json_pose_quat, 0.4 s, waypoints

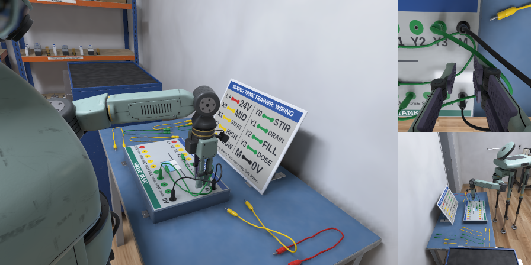R 652 130 106, 0 -1 -100, -33 -94 0, 25. Base. Camera 168 -282 560, 68 60 -43, 68 -73 6
{"arm": {"position": [0.652, 0.130, 0.106], "rotation": [0.003, 0.986, -0.169, 0.001], "gripper": 0.025}, "base": [0.000, 0.000, 0.000]}

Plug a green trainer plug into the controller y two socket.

{"arm": {"position": [0.652, 0.130, 0.114], "rotation": [0.004, 0.986, -0.169, 0.001]}}
